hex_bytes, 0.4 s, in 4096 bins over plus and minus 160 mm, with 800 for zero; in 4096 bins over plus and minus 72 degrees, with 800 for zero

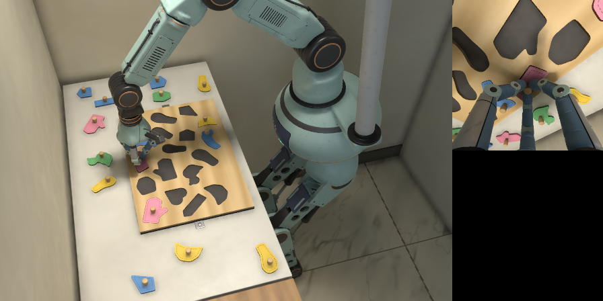R -250 1066 943, 0 100 0, -86 0 -51, 8, tips 0 -12 146, 10 6 146, -11 6 146. Base. Camera 1103, 0 74 67, 100 0 0

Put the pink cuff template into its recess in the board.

8007FE85C800800800FFF800800800800800800800800800800800800
